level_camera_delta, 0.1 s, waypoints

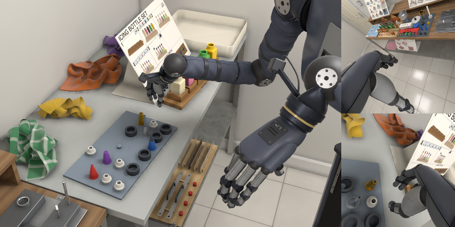R -52 886 1214, 0 100 0, -48 0 88, 33, tips 15 23 124, 24 71 126, 6 71 125, -10 40 66, -22 39 60. L 144 560 523, 0 100 0, 90 0 44, 96, tips 15 12 123, 21 -106 124, 4 -106 125, -13 -107 122, -28 -104 102. Camera 997, 0 62 79, 100 0 0

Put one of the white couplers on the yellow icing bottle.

R490542478500507500501t500500500i499499499m500500500r500500500l500500500 L500500500
